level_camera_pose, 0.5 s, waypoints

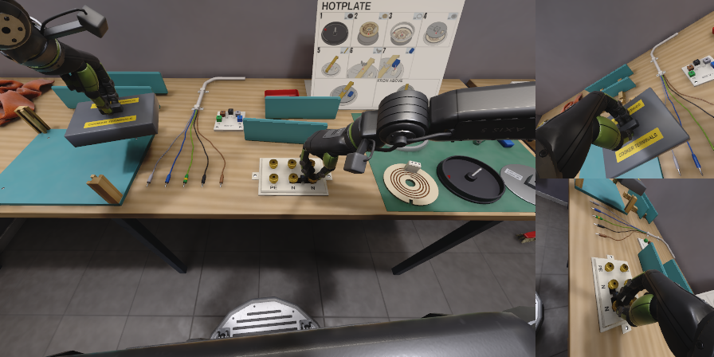R 113 403 323, 0 100 -1, -78 1 63, 8, tips 15 37 124, 25 62 127, 7 59 126, -10 40 66, -21 39 60. L -340 274 405, 0 100 -1, 26 -1 -97, 9, tips 15 -35 124, 23 -59 125, 5 -59 125, -10 -43 56, -22 -41 51. Base. Head -5 53. Camera 1299, 0 80 61, 100 0 0
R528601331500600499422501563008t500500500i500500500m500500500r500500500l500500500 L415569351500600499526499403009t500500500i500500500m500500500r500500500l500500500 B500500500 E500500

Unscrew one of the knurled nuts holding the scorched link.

R528600331500600499455501589005t500500501i498496499m499499499 L415568351500600499526499403000t501482494i499509497m500510495
